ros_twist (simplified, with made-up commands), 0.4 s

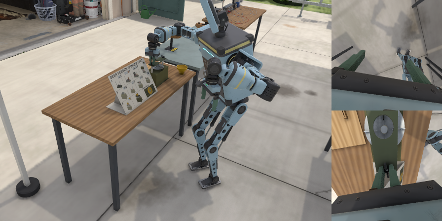R 395 -441 208, 1 0 -100, -77 64 -1, 14. L 379 477 381, 0 0 -100, 0 -100 0, 110. Base. Camera 1042 1535 1134, -31 -77 -55, -94 34 5

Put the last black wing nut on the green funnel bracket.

right_twist: {linear: {x: -0.002, y: 0.000, z: 0.000}, angular: {x: 0.00, y: 0.00, z: -0.10}}
right_gripper: {position: 0.000}
left_twist: {linear: {x: 0.000, y: 0.000, z: 0.000}, angular: {x: 0.00, y: 0.00, z: 0.00}}
left_gripper: {position: 0.110}
cmd_vel: {linear: {x: 0.000, y: 0.000}, angular: {z: 0.000}}
